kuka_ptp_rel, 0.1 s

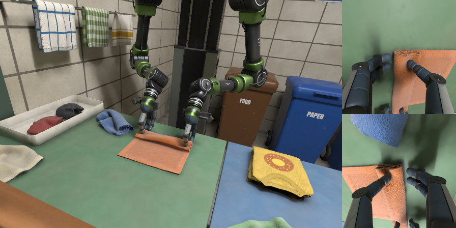R joints -44 -29 123 -38 -60 -127, 331 -86 829, 17 0 -98, -98 1 -17, 33, tips 0 -26 146, 12 24 146, -12 24 146. L joints -37 -32 124 -35 -54 -132, 329 114 828, 18 0 -98, 98 -1 18, 33, tips 0 26 146, 12 -24 147, -12 -24 147. Torso joints 656. Base. Camera 1011 264 1273, -86 -29 -43, -36 93 8

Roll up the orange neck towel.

R: GRIP(32.7)
L: GRIP(32.7)
